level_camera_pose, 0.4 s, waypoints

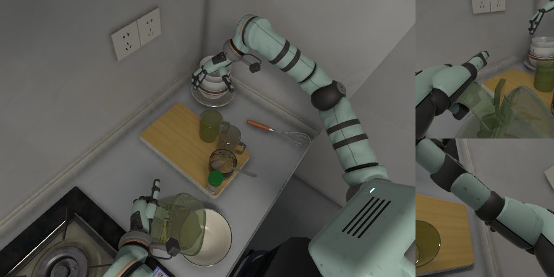R 63 573 553, 1 100 0, -99 1 -14, 73, tips 103 4 28, 18 89 104, 3 90 105. L -53 596 182, 49 73 47, 59 12 -80, 0, tips 55 -80 67, 19 -38 51, 4 -39 47. Camera 796, 8 85 53, 100 -9 0
R516643388501600500401501486073t500500500i500500500m500500500 L487649295549573547559512420000t500500500i500500500m500500500

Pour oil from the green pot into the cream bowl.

R516643388500600500401500486073 L488648295544576547558516420000i500498496m500497496
